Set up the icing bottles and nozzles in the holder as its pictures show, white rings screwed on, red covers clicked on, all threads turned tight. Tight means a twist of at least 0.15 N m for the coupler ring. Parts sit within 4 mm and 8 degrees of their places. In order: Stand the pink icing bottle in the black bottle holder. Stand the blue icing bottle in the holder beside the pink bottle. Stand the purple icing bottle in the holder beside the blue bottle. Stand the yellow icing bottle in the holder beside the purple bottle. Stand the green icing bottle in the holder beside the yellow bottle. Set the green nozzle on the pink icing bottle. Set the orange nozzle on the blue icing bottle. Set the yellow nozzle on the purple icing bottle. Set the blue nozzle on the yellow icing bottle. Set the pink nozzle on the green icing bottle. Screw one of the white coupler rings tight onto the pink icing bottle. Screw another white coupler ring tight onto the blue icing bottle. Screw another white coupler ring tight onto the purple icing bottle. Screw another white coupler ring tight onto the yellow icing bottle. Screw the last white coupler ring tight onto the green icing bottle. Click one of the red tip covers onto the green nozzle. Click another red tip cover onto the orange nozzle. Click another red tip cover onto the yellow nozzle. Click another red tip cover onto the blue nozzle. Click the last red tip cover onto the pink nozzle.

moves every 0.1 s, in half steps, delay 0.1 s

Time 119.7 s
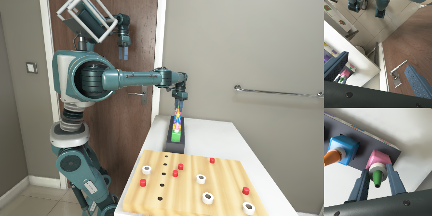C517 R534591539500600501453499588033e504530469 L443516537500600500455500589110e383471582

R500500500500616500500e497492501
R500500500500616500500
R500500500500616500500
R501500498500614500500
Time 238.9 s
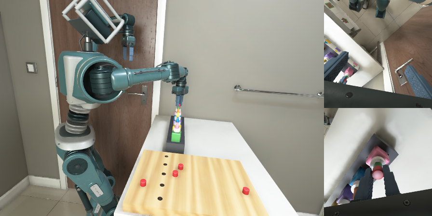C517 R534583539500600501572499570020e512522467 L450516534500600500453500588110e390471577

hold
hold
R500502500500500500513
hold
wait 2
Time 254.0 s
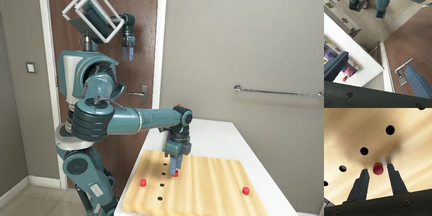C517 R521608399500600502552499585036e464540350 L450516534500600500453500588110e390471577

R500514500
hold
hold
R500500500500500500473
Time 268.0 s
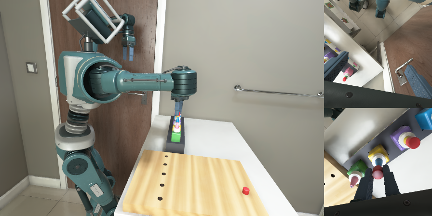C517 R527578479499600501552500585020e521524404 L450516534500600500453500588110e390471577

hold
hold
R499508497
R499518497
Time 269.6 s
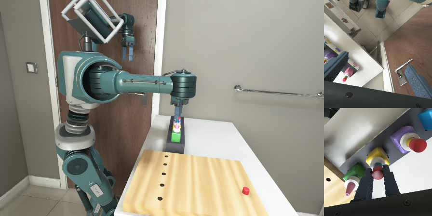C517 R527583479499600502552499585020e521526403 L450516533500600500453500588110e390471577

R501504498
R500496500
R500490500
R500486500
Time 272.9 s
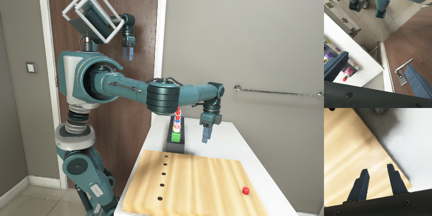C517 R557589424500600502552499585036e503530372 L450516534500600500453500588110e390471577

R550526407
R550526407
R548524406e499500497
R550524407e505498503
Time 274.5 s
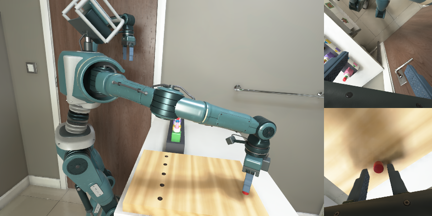C517 R581607381501600501552498585036e507535377 L450516534500600500453500588110e390471577

R500526500
R500514500
R500504500
R500500500501500498500
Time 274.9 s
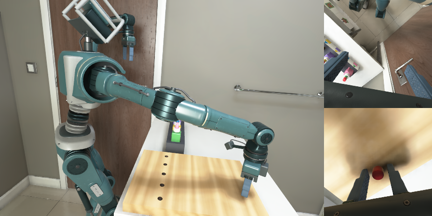C517 R581610381501600501552499585036e508537378 L450516534500600500453500588110e390471577

R500500500501500498473
hold
hold
hold
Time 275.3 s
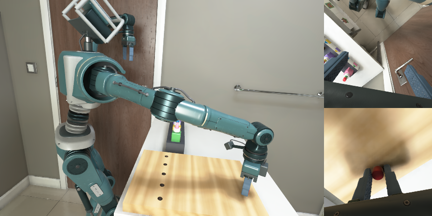C517 R581610381502600502552498585021e508537377 L450516534500600500453500588110e390471577

hold
hold
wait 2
R497484505
R491468513
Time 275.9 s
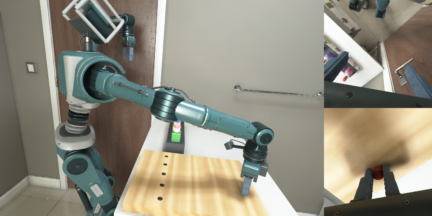C517 R581609382502600502552498585020e507536377 L450516534500600500453500588110e390471577

R474456538
R456452563
R444454579499500502500
R438460585
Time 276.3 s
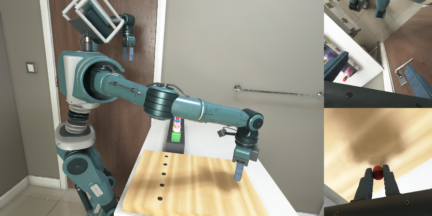C517 R575600391502600501552498585020e503533372 L450516534500600500453500588110e390471577

R438464590
R438466590
R436468591
R436468591
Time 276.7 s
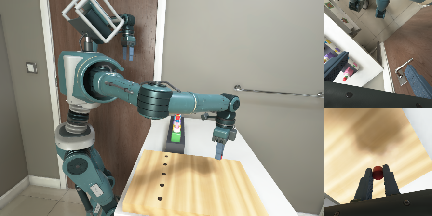C517 R561593410501600501552499585020e498531367 L450516534500600500453500588110e390471577

R437468591e508488506 Le498500499
R437468591
R437468591
R437468591
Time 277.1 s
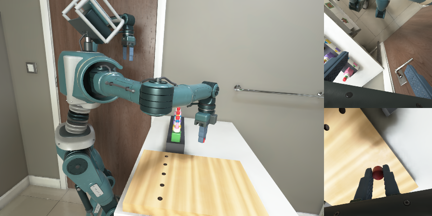C517 R547586428501600501552499585020e500530368 L450516534500600500453500588110e390471577

R437468591
R437470591
R437474591e539484547
R441480584e539484551
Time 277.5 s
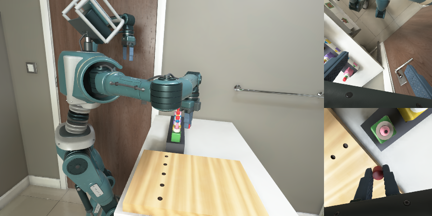C517 R532579450500600500552500585020e508527378 L450516534500600500453500588110e390471577

R456492565e529490540
R470504541e518494527
R486506518
hold
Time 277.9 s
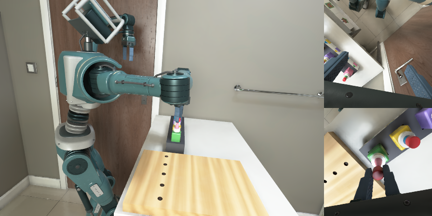C517 R525578459500600500552500585020e512525384 L450516534500600500453500588110e390471577

hold
hold
R502510501
R502518501
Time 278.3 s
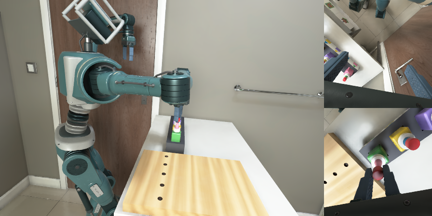C517 R525579459500600501552500585020e513525385 L450516534500600500453500588110e390472577

R500524500
R500522500
R500520500502500501500
R500518500
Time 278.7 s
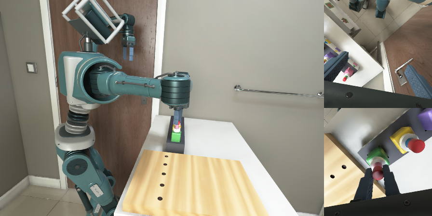C517 R525583460499600501552500585020e513527385 L450516534500600500453500588110e390472577

R501524498
R501528498
R501530498
R501534498
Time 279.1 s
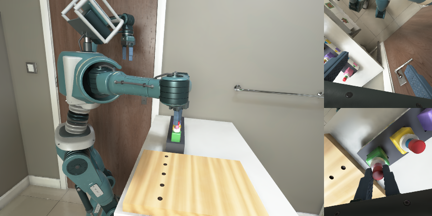C517 R525583460500600502552498585020e513527384 L450516534500600500453500588110e390472577

R501534498499500502500
R501530498
R501522498
R501512498
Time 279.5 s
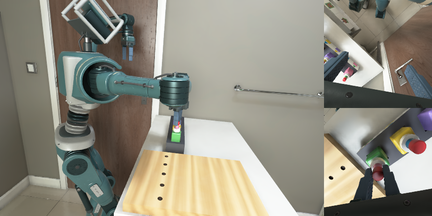C517 R525584460500600502552498585020e513527384 L450516534500600500453500588110e390472577

R501502498
R501494498
R500490500
R500486500
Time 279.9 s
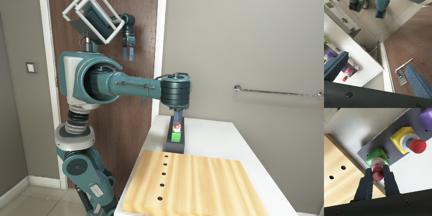C517 R525583459499600502552499585020e513527384 L450516534500600500453500588110e390472576

R500488500
hold
hold
R500500500
hold
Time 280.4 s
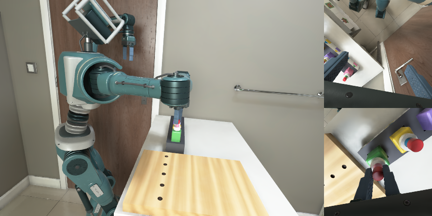C517 R525582459499600502552499585020e513527384 L450516534500600500453500588110e390472577

R500508500
R500512500
R500510500
hold
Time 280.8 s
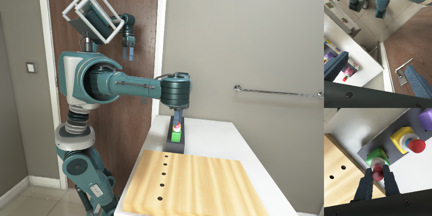C517 R525583460499600501552499585020e513527384 L450516534500600500453500588110e390472577

hold
R500500500500500500513
hold
hold
hold
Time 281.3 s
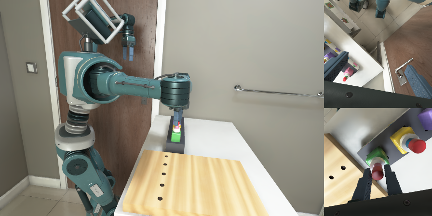C517 R525583460499600502552499585033e513528384 L450516534500600500453500588110e390472577

R500498500
R500488500
R500472500500500500537
R497448501
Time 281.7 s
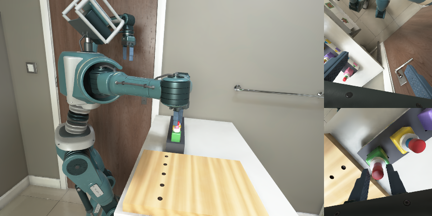C517 R525582459499600502552499585034e513527384 L450516534500600500453500588110e390472577

R493428501
R483422503
R471426503e500470504
R471446503e500474504
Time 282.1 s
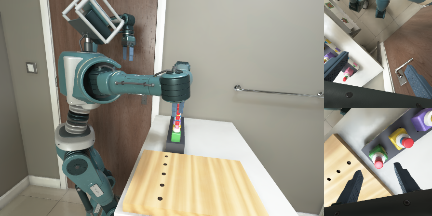C517 R523569460500600502552499585065e513523385 L450516534500600500453500588110e390472577

R480468503
R490488502
hold
R498500499
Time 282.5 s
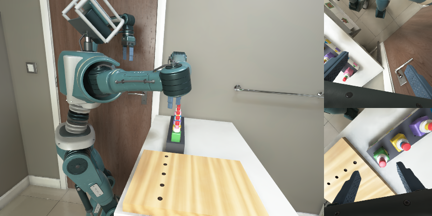C517 R519561460499600501552499586070e513520386 L450516534500600500453500588110e390471577

hold
R500500500
hold
hold
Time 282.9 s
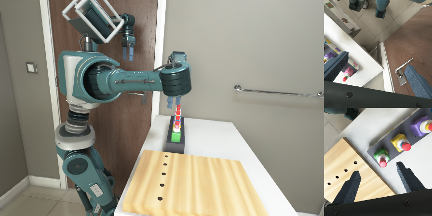C517 R519561460499600501552499585070e513520386 L450516534500600500453500588110e390471577

hold
hold
hold
hold
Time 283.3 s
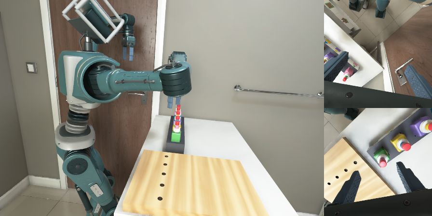C517 R519561460499600501552499585070e513520386 L450516534500600500453500588110e390471577

hold
hold
hold
hold
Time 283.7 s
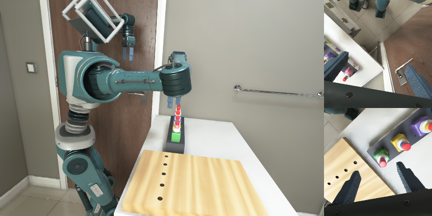C517 R519561460499600501552499585070e513520386 L450516534500600500453500588110e390471577

done
